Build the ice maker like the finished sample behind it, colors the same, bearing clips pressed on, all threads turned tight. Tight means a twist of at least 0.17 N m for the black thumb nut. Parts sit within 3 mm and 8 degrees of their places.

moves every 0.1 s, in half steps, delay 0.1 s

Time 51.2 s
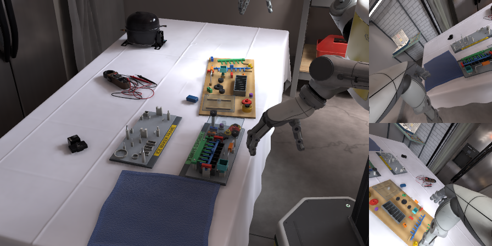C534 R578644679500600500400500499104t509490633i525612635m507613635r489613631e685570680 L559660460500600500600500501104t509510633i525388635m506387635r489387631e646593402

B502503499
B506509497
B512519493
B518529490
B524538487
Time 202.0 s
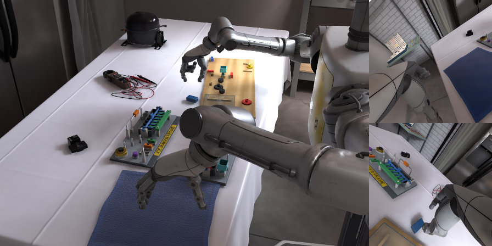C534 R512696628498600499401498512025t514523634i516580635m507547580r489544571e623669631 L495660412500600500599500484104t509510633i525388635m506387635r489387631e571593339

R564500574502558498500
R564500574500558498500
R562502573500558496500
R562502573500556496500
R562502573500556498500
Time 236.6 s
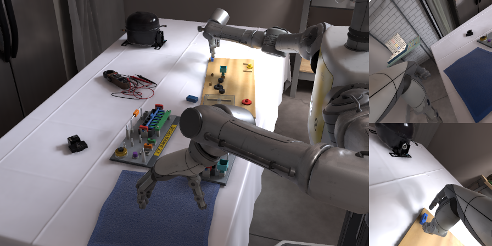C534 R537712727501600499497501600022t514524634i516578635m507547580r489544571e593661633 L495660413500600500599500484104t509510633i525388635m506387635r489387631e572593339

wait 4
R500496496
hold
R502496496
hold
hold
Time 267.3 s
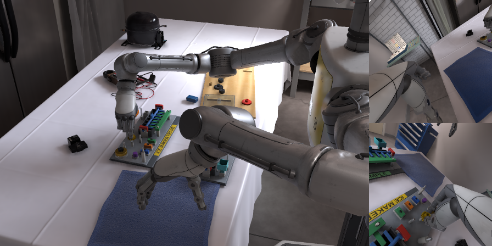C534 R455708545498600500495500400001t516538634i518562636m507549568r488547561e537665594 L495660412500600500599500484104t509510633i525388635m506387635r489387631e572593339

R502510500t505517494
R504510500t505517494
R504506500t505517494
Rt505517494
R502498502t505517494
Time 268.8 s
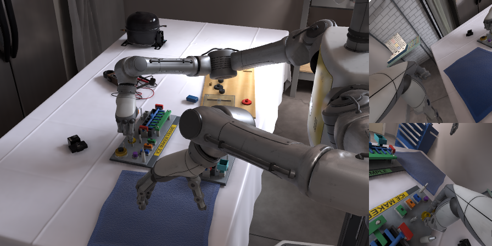C534 R455711545498600500495500400005t516535634i518564635m507549568r488547561e537666594 L495660412500600500599500484104t509510633i525388635m506387635r489387631e572593339

Rt500498500m500499505r500498504
Rt500501500m500499504r501497507
Rt500501500m500499508r501497507
R502496500m500500505r500499506
R502486500m500500505r500500504
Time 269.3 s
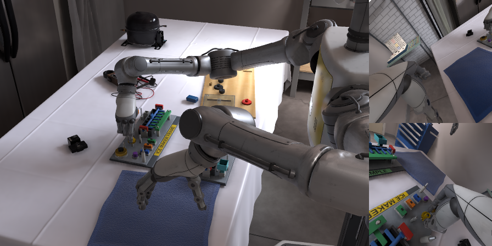C534 R455711545498600500495500400009t516533634i517569636m507547572r489544567e537666594 L495660412500600500599500484104t509510633i525388635m506387635r489387631e572593339

R504472500r500500503
R513456508500504502500m500500502
R526448517500510500500m500500502
R552454538500516500500m500500502
R576468555498518500500m500500502
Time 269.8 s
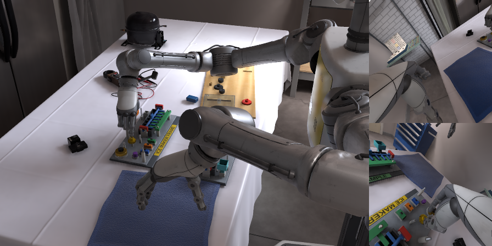C534 R457703547498600500492500400009t516533634i517569636m507547578r489544571e539664598 L495660412500600500599500484104t509510633i525388635m506387635r489387631e572593339

R597486567498520500500m500500502
R607496572498522498500
R612500577498524498500
R612500577498524498500
R612500575500522498500
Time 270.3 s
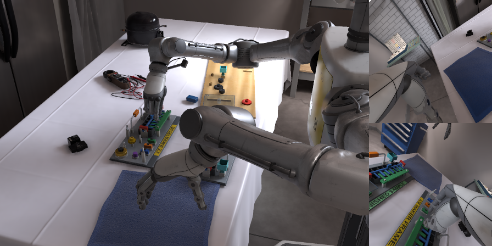C534 R481698563497600500473500404009t516533634i517569636m507547580r489544571e565667619 L495660412500600500599500484104t509510633i525388635m506387635r489387631e572593339

R610502575500522496500
R610502577498524496500
R610502577498524498500
R612500575500524498500
R612500575500522498500
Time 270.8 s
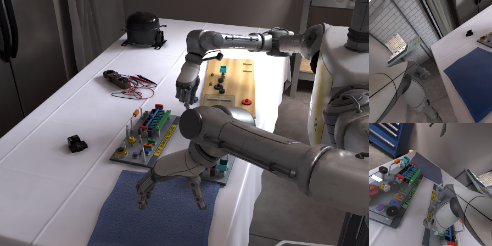C534 R509699582498600500454499411009t516533634i517569636m507547580r489544571e601661634 L495660412500600500599500484104t509510633i525388635m506387635r489387631e572593339

R610500575500522498500
R610502575500524498500e639450496
R610502575500524498500e635468481
R610500575500522498500e630484468
R609500573500522496500e624500458
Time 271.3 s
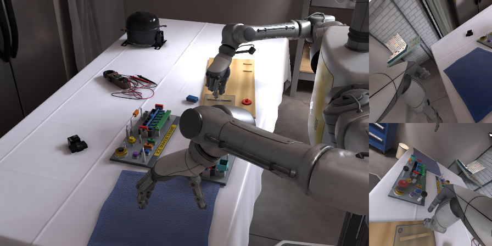C534 R537699601498600500436499423009t516533634i517569636m507547580r489544571e638648635 L495660412500600500599500484104t509510633i525388635m506387635r489387631e571593339

R607502572500522496500e612508450
R595512567500522498500e596512448
R582524558500518498500
R554540538500514498500
R528552519500508498500
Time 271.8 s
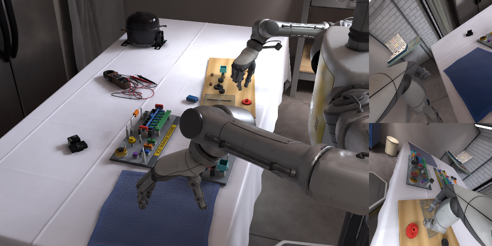C534 R562701618499600500423499436009t516533634i517569636m507547580r489544571e666650623 L495660412500600500599500484104t509510633i525388635m506387635r489387631e571593339

R509550507500504498500
R504538502
R502520500
hold
hold
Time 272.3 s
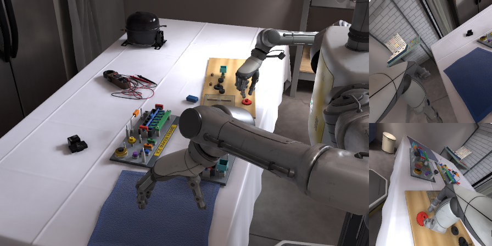C534 R566711621500600499421499439009t516533634i517569636m507547580r489544571e668655619 L495660413500600500599500484104t509510633i525388635m506387635r489387631e571593339

R502498498
hold
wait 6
R502506498t500501500i499499500
R502512496
R502514496
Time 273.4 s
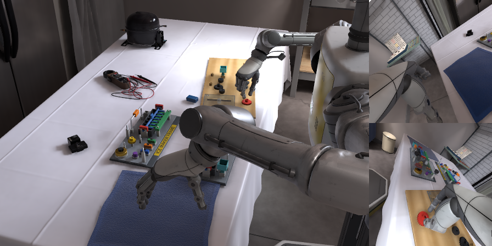C534 R566712621500600500421500439008t516533634i517568636m507547580r489544571e669655619 L495660412500600500599500484104t509510633i525388635m506387635r489387631e571593339

R502514498
R502514500
R500510500
R500506500
R502504498
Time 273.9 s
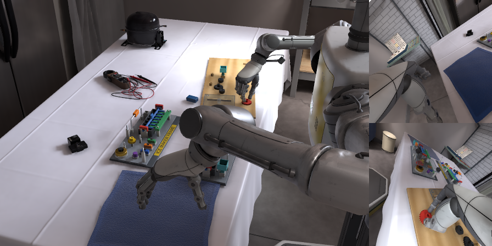C534 R566716620500600500421500439008t516534634i516568636m507547580r489544571e668657619 L495660412500600500599500484104t509510633i525388635m506387635r489387631e571593339

R502502498
hold
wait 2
Ri501496500
Ri501494500
Ri500498500
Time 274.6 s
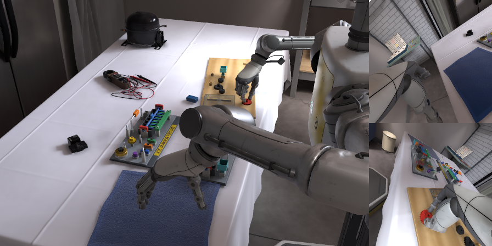C534 R566716620500600500421500439008t516534634i516568636m507547580r489544571e668657619 L495660412500600500599500484104t509510633i525388635m506387635r489387631e571593339

Rt501507498i501493497m500500499r500500499
Rt501509498i501493497m500500497r500500497
Rt501510498i502491497
Rt501511497i502490497m500500496r500500497
Rt501511497i502490497m500500497r500500497
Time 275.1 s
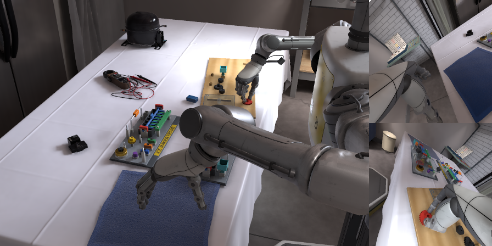C534 R566716620500600500421500439004t516535634i517564635m507547578r489544569e668657619 L495660412500600500599500484104t509510633i525388635m506387635r489387631e571593339

Rt501511497i501490497m500500497r500500497
Rt500511496i501489496m500500497r500500497
Rt501513496i502488496m500500497r500501497
Rt501514495i502486495m500500497
Rt501515495m500500497r500501498
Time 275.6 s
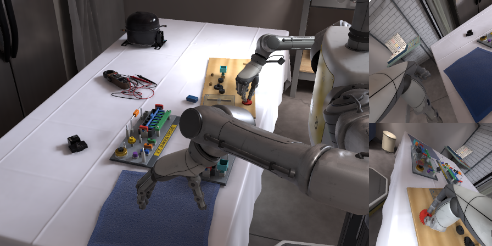C534 R566716620500600500421500439001t516537633i517563635m507547573r489544564e668657619 L495660412500600500599500484104t509510633i525388635m506387635r489387631e571593339

Rt501515495m500500497r500501498
Rt501515496i502485495m500500497r500501498
Rt501515496m500501497
R502490500t501515495r500501499
R502476500t501515495
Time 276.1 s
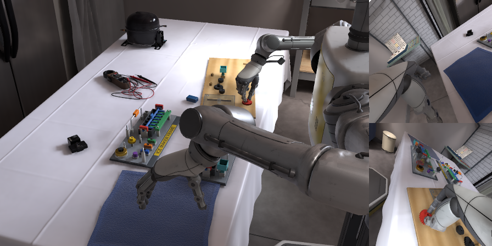C534 R566716620500600500421500439001t516537634i517562635m507548569r489546561e668657619 L495660412500600500599500484104t509510633i525388635m506387635r489387631e571593339

R496454496502502500500t501515494
R489434491502506500500t501515495
R470424477500508500500t501515495i503485494
R442422459498508500500t501514495
R416434442498510500500t501515495
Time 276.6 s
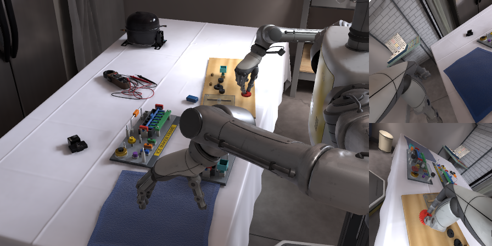C534 R563704618500600500419500442002t516538634i517562635m507549568r489546561e668652621 L495660412500600500599500484104t509510633i525388635m506387635r489387631e571593339

R399450430500512500500t501515495
R392468421500512502500t501515495
R386478419500510502500t501515495
R386488419500510502500t501515495
R386494419500512504500t501515495e360528525
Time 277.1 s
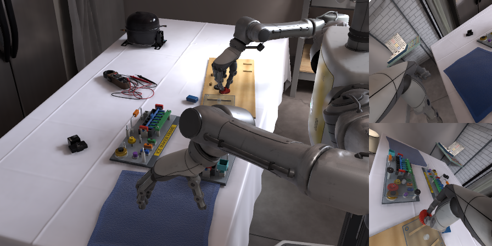C534 R537692601501600500413501450002t516537634i518562635m507549568r489546561e643646634 L495660412500600500599500484104t509510633i525388635m506387635r489387631e571593339

R384496419498512504500t501515495e351568503
R385498417498512504500t501515495
R383498416500510504500t501515495
R383500416500510502500t501515495
R383498416500512502500t501515495
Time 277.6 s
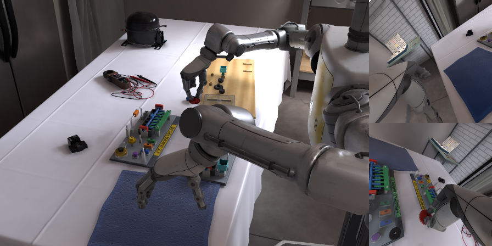C534 R507692580501600500409501459002t516537634i518562635m507549568r489546561e604659635 L495660413500600500599500484104t509510633i525388635m506387635r489387631e571593339

R385498417500512502500t501515495
R385498417500510504500t502515495
R385500417500510502500t502515495
R387500417500512502500t502515495
R387500417500512502500t502515495
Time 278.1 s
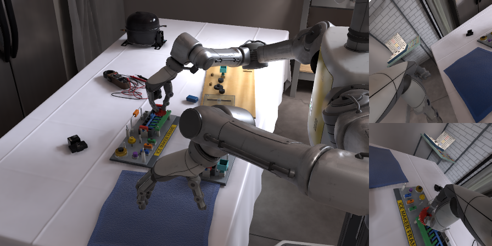C534 R477692560501600500405501469002t516537634i518562635m507549568r489546561e567670619 L495660412500600500599500484104t509510633i525388635m506387635r489387631e572593339

R394504422502510504500t502515495
R405514431502508504500t502515495
R429530448500508502500
R459548469500506502500
R483554488
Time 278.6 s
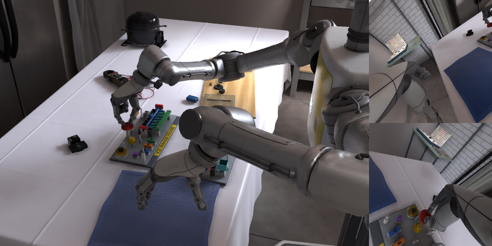C534 R451694542501600500403501477002t516537634i518562635m507549568r489546561e544671598 L495660412500600500599500484104t509510633i525388635m506387635r489387631e572593339

R496548498
R502530500
R504514498
hold
R502500500
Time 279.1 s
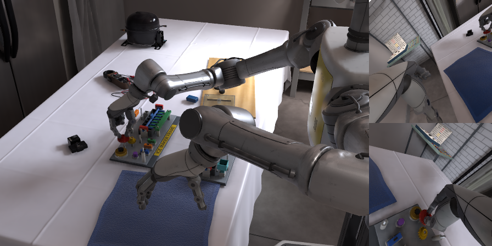C534 R449704540500600500402500479002t516537634i518562635m507549568r489546561e544676594 L495660412500600500599500484104t509510633i525388635m506387635r489387631e572593339

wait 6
R502498502
hold
hold
R502496504
R499496506502500502500
R500498504
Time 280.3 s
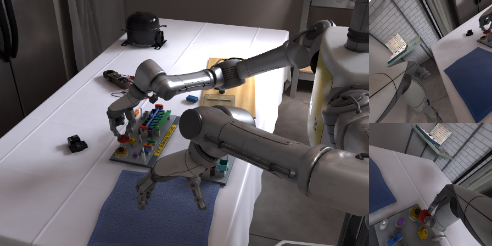C534 R449704540500600500402500479002t516537634i518562635m507549568r489546561e544676594 L495660412500600500599500484104t509510633i525388635m506387635r489387631e572593339

R502506502
R502510500
R502510502
R502510502
R502510502
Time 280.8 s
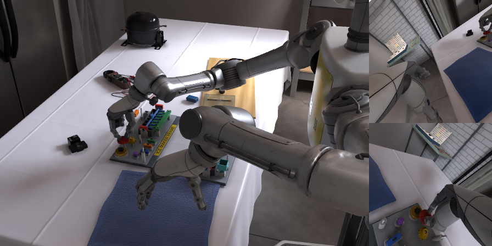C534 R448706540499600501402499478002t516537634i518562635m507549568r489546561e545677594 L495660412500600500599500484104t509510633i525388635m506387635r489387631e572593339

R502510500
R502512502
R502498502
hold
hold
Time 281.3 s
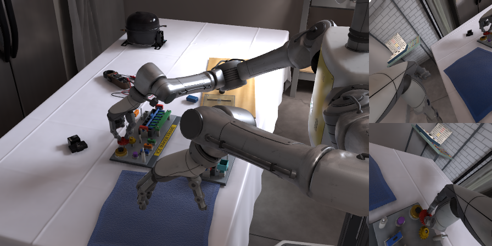C534 R448707540499600501402499478002t516538634i518562635m507549568r489546561e545677594 L495660412500600500599500484104t509510633i525388635m506387635r489387631e572593339

hold
hold
hold
R502494502
R502488502
R502484502
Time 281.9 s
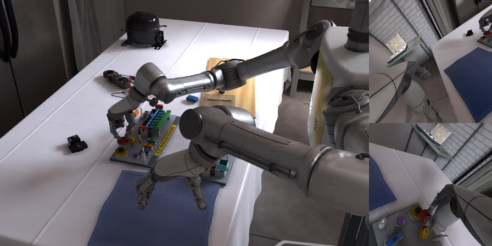C534 R448707540499600501402499478002t516538634i518562635m507549568r489546561e545677594 L495660412500600500599500484104t509510633i525388635m506387635r489387631e572593339

R504486500
hold
R502496500
hold
hold
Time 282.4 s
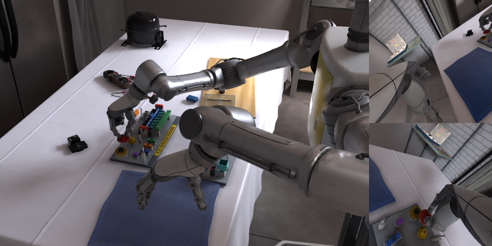C534 R448704541499600501402499479002t516538634i518562635m507549568r489546561e545676594 L495660412500600500599500484104t509510633i525388635m506387635r489387631e572593339

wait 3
R502502500
R504506500500500498500
R504508500
R502504500t504515495i502486495
R502502500
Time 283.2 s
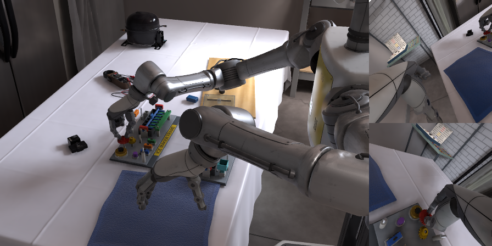C534 R449706540500600501402500478002t516538634i518562635m507549568r489546561e544676594 L495660412500600500599500484104t509510633i525388635m506387635r489387631e572593339

hold
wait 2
R502500502
R502502502
R502506502
R502506502
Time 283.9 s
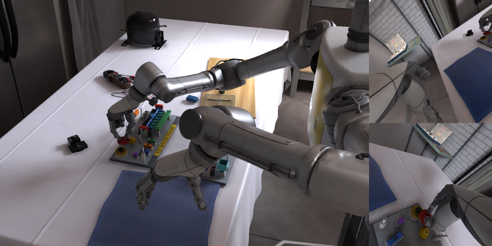C534 R448706540500600501402500478002t516538634i518562635m507549568r489546561e545677594 L495660412500600500599500484104t509510633i525388635m506387635r489387631e572593339

R502506502
R502506502
R502506500t504515495
Rt504515495
R502502500t504515495
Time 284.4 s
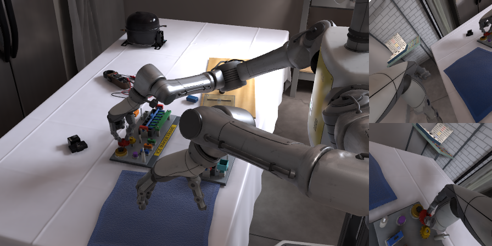C534 R449708540500600501402500478002t516538634i518562635m507549568r489546561e545678594 L495660412500600500599500484104t509510633i525388635m506387635r489387631e572593339

R502504502t504515495
R502506502t504515495
R502506502t504515495
R502506500t504515495
R502506500t505515495
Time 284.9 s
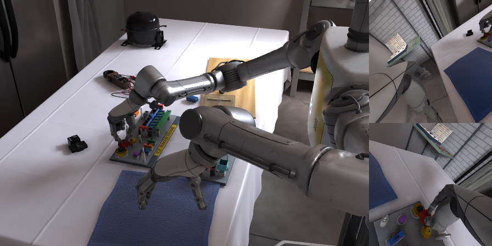C534 R449710540500600501402500478002t516538634i518562635m507549568r489546561e546678594 L495660412500600500599500484104t509510633i525388635m506387635r489387631e572593339

R500506500t505515495
R500506500t505515495
R502506500t505516495i501487495
R502508502t505516495
Rt505516495
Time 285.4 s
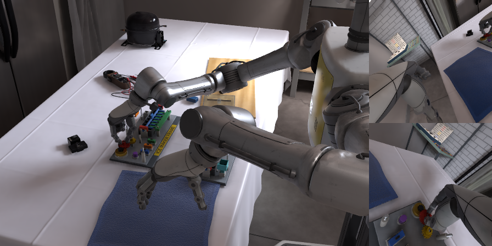C534 R449711540500600501402500478002t516537634i518562635m507549568r489546561e546679593 L495660412500600500599500484104t509510633i525388635m506387635r489387631e572593339

R502506502t505516494
R502504500t505516494
R500504502t505516494
R502502502t505516495
R502500502t505516495i502488496
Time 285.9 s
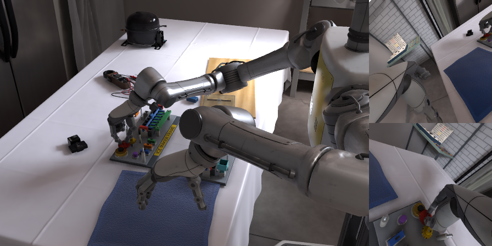C534 R449711540500600501402500478002t516537633i517561635m507548568r489546561e546679593 L495660412500600500599500484104t509510633i525388635m506387635r489387631e572593339

R504500502t505516495
R504502502t505516495
R502504502t505516495
R502506502t505516495i502487495
Rt505516495
R504506502t505516495
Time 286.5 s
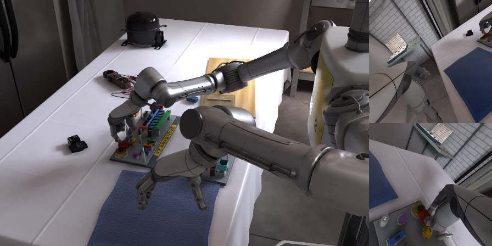C534 R449711540499600501402500478002t516537634i517562635m507548568r489546561e546679593 L495660412500600500599500484104t509510633i525388635m506387635r489387631e572593339

R504504502t505516495
R506504503t505516495
R504502500t505516495
R504500498t505515495
R502502498t504515495
R502500498t504515495
R500498498t504515495
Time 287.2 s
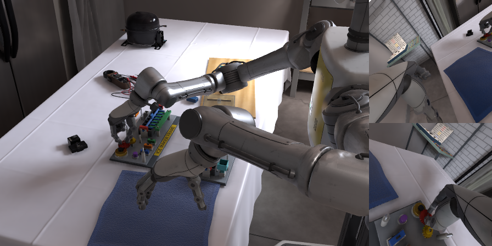C534 R449711540500600501402500479001t517538634i517562635m507549568r489546561e546679593 L495660412500600500599500484104t509510633i525388635m506387635r489387631e572593339

R498500498t504515495
R498504498t504515495
R502504500t505516495
R504506500t505516495
Rt505516495
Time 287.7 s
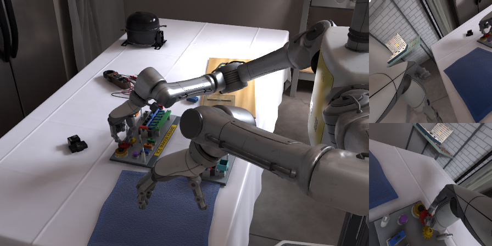C534 R449711540500600501402500479002t516537634i517562635m507549568r489546561e546679593 L495660412500600500599500484104t509510633i525388635m506387635r489387631e572593339

R502508500t505516495
Rt505516495
R504506502t505516495
R500504500t505516495
R498504502t505516495
R498502502t505516495
R498500504t505516495
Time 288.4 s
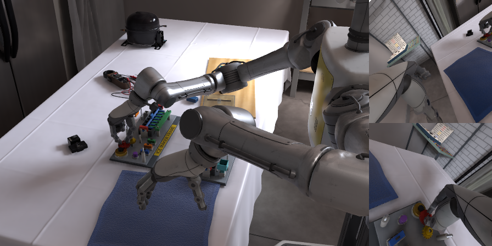C534 R449711540500600501402500478002t516537634i517561635m507548568r489546561e546679593 L495660412500600500599500484104t509510633i525388635m506387635r489387631e572593339

R502500502t505516495
R504502502t505517495i502488496
R504504502t505516494
R502506502t505516494
R502506502t505516494i502487495
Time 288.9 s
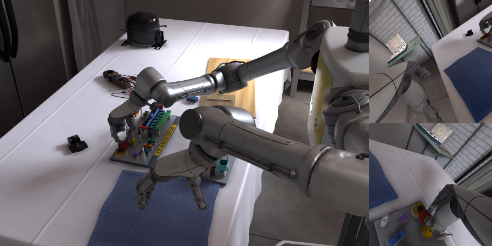C534 R449711540500600501402500478002t516537634i517562635m507548568r489546561e546679593 L495660412500600500599500484104t509510633i525388635m506387635r489387631e572593339

Rt505516495
R501504506t505516495
Rt505516495
R501502506t505516495
R503500506t505516495
R503500508t504516495
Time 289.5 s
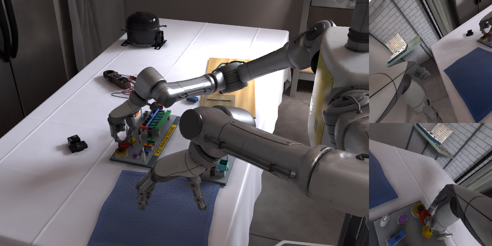C534 R449711540500600501402500478002t516537634i517562635m507549568r489546561e546679593 L495660412500600500599500484104t509510633i525388635m506387635r489387631e572593339

R503500506t504516495
R506498505t504515495
R504500504t504515495
R502504504t504514495
Rt504514495
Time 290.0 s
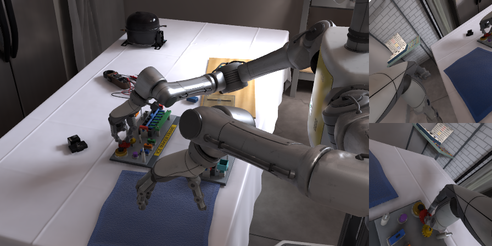C534 R449711541500600501402500478001t517538633i517563635m507549568r489546561e546679594 L495660412500600500599500484104t509510633i525388635m506387635r489387631e572593339

R502506502
hold
hold
R504504500
hold
R504502498
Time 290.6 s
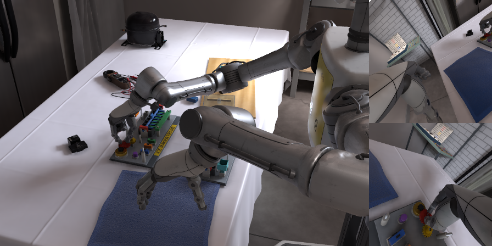C534 R449711540499600501402500479001t517538633i517563635m507549568r489546561e546679593 L495660412500600500599500484104t509510633i525388635m506387635r489387631e572593339

R502500496
hold
R502498498
R502498496
R500500496
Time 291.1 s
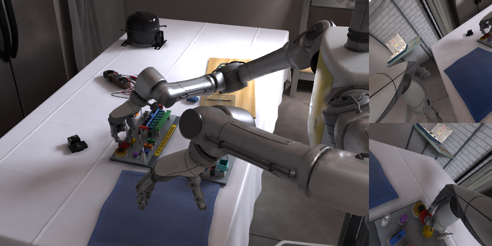C534 R449711540500600501402500479001t517538633i517563635m507549568r489546561e546679593 L495660412500600500599500484104t509510633i525388635m506387635r489387631e572593339

R500502496
R502504498
R504506500500500500500
hold
R504508500
hold
R502506498
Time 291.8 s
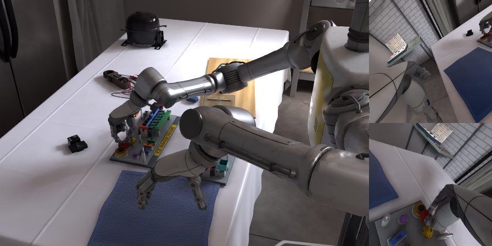C534 R449711540499600501402500479001t517538633i517563635m507549568r489546561e546679593 L495660412500600500599500484104t509510633i525388635m506387635r489387631e572593339

R500504498
R498504496
R498502496
R498500498
R502500500
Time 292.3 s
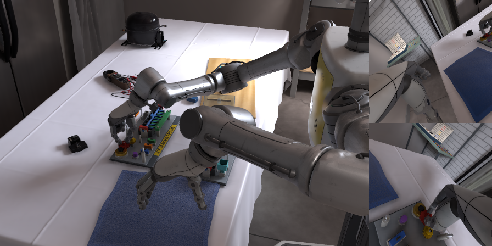C534 R449711540500600501402500479002t516537634i517562635m507548568r489546561e546679593 L495660412500600500599500484104t509510633i525388635m506387635r489387631e572593339

R502502502
R502504500
R502506500
hold
R500504500
R496502502
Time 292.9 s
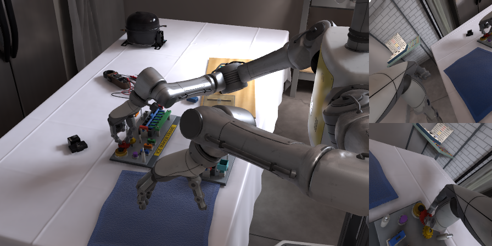C534 R449711540500600501402500479002t516537634i517562635m507548568r489546561e546679593 L495660412500600500599500484104t509510633i525388635m506387635r489387631e572593339

R496504500
R496500502
R500500502
R504502502
R504504502
